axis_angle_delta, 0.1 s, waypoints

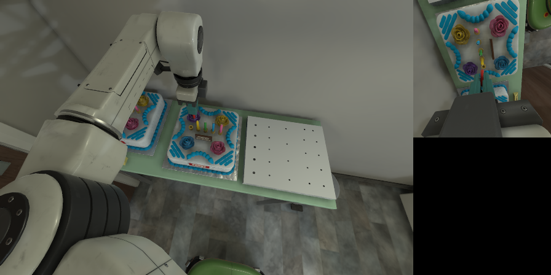R 789 301 183, 0 -1 -100, -100 0 0, 8. Base. Head 10 64. Camera 503 206 579, 43 8 -90, 17 -99 0

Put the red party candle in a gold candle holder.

position: -0.2 1.3 -2.0; rotation: 0.75 -0.43 0.50 0.8
base: 0.0 0.0 0.0
